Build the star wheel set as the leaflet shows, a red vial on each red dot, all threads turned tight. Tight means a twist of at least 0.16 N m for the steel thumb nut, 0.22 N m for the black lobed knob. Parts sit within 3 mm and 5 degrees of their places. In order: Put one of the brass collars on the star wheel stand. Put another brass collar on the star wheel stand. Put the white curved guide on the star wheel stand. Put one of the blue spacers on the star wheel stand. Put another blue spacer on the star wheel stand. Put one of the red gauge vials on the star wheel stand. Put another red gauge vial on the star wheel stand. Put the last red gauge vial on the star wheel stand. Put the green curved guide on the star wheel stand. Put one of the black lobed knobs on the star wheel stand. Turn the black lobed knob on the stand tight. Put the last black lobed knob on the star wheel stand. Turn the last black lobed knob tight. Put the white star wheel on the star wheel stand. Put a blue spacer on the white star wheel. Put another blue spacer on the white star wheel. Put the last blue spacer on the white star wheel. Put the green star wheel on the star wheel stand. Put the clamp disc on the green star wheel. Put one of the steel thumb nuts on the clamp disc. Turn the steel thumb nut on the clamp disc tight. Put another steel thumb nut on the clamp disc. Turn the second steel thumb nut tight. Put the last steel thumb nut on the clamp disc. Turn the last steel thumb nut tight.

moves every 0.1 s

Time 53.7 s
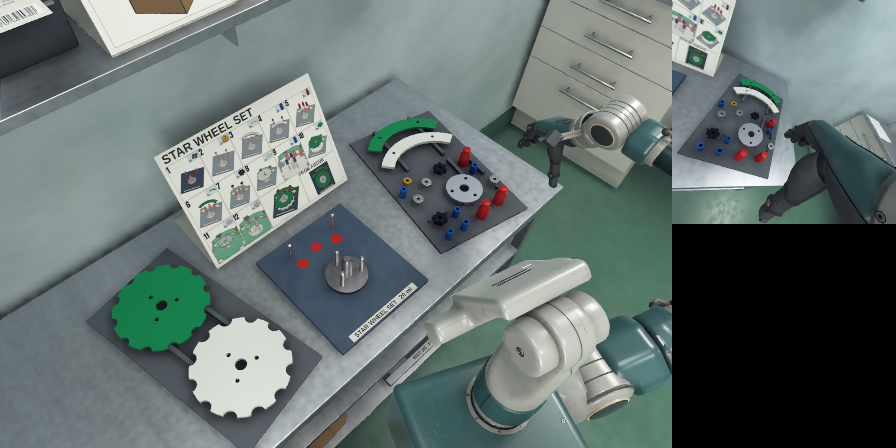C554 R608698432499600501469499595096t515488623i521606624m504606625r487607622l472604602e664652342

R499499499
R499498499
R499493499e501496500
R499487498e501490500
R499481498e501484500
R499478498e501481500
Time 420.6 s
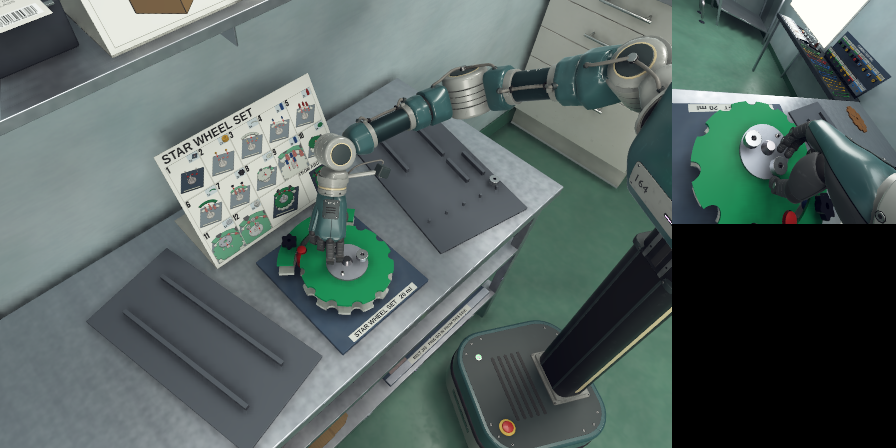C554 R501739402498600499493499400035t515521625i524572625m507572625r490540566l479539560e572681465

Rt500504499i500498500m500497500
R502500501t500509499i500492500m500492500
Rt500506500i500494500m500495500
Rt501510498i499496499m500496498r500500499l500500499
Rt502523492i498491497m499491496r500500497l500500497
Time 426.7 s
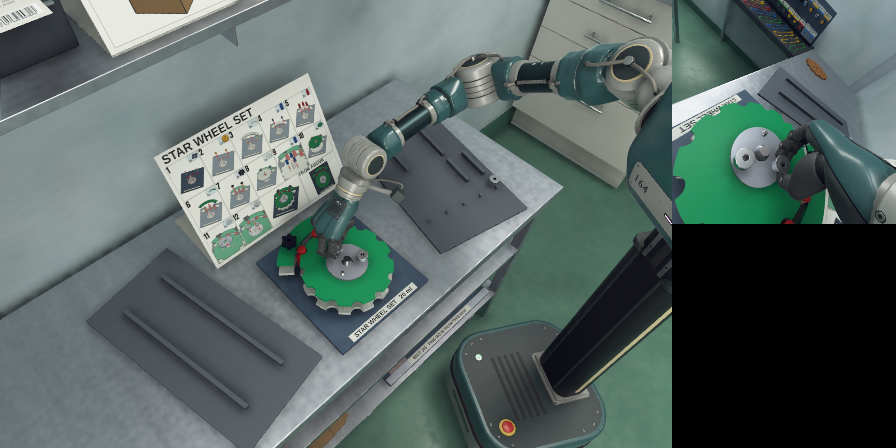C554 R501739403499600501436500423015t507532623i524561624m506563624r491540559l479540553e580680474

R501498499500516500500t515534485i498485495m499484493l500501498
R501498499500509501500t516531486i497487495m499485493r499501498
Rt517529488m499487494r499501499l500501499
Rt518527490i497489496m500488495
Rt518525491m500489496r500502499
Rt510513497i498494498m500495498r500501500
Rt499501500i500499500m499500500r500499500
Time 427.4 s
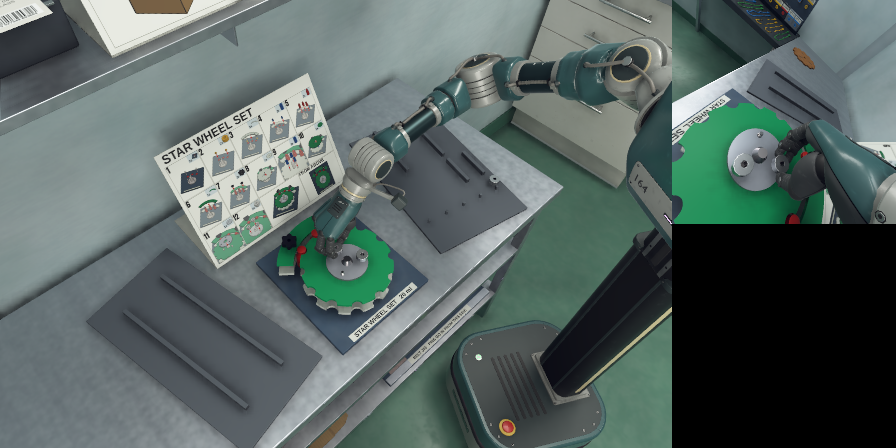C554 R501739403499600500428499430016t508531623i525562625m506562624r490542556l478542551e581680475

R501499498t498500500i500501500m500501500
Rt499500499m500501500
Rt501500499i500502500m500502500
Rt501499499i500503500m500503500
Rt505493500i499508500m500508500r500500502l500499501
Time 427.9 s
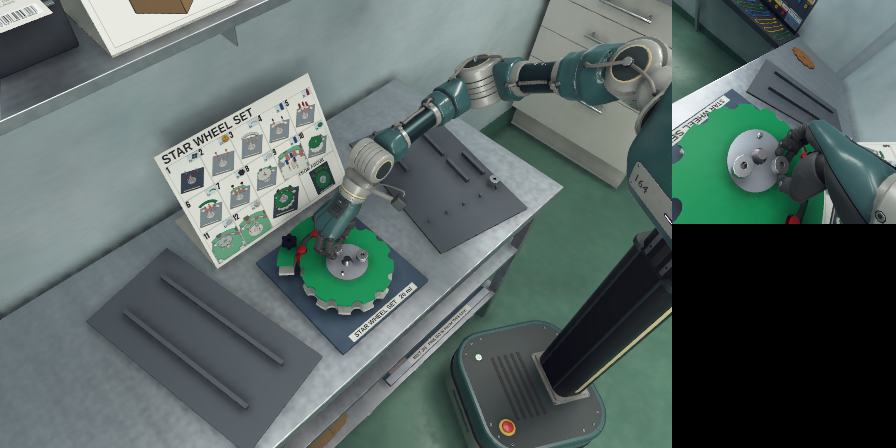C554 R501739403498600501428499431022t506528623i525565625m505565625r490541557l478542551e581681474

Rt508492501i499506500m501506500r500499506l501498505
Rt508494501r500500505l500499504
Rt504499501r500500503l500499503
Rr500500502l500500502
Rr500500502
Rt501501500r500500502l501500502
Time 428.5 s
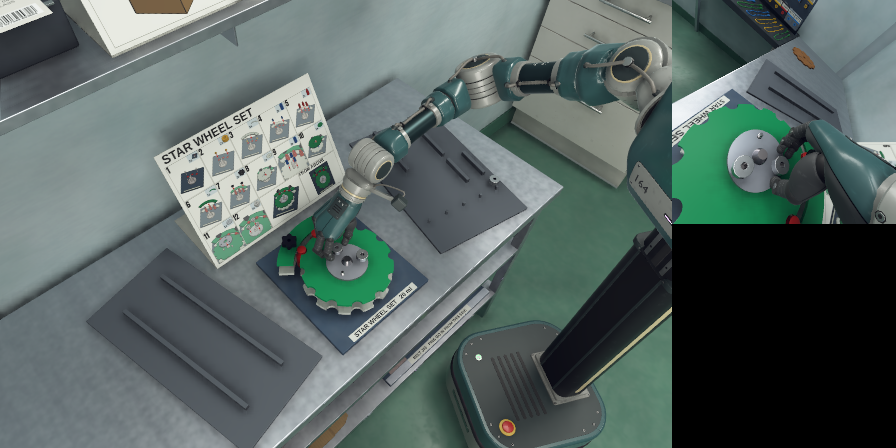C554 R501739403499600501428499431034t514522624i524571625m506571625r490540563l478540557e581681474

Rr500500502
Rr500500502l500500502
R501499500t500505500i500496500m500496500r500500502l500499502
Rt500511500i500490500m500490500
R501499501500504499500t500504500i499499500m500499500
R501499500500512500500t501512497i499495499m500495499r500500498l500501498
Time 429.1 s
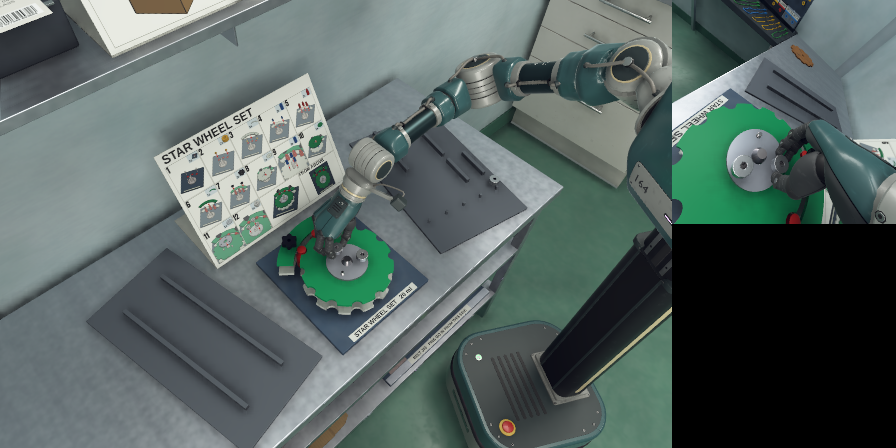C554 R501739403499600501426500432022t515528625i524565625m506565625r490540566l479539560e581681474

R501499499500518500500t502521493i498491497m500492497r500500497l501500497
R502499498500520500500t503526490i498487496m499488495r500500497l501501497
R501499498500516500500t504524491m499491496r500500497l501501497
Rt506525491i498486496m499489496r500500497
Rr500500497l500500498
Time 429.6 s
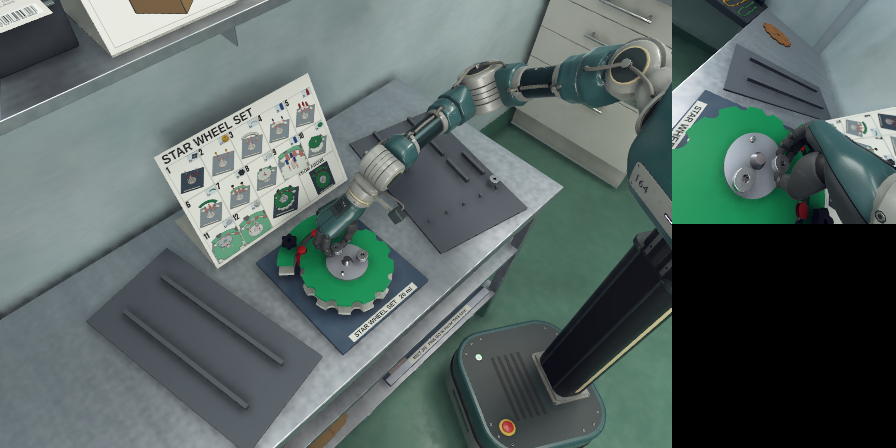C554 R501739403500600500411500454017t512532623i523564625m505563624r490540561l479540555e583684473

Rt508525490r500500497l500500498
Rl500500498
R501499499501505501500r500501497l500501498
R501499499501513500500e500504496
R501499499500514500500
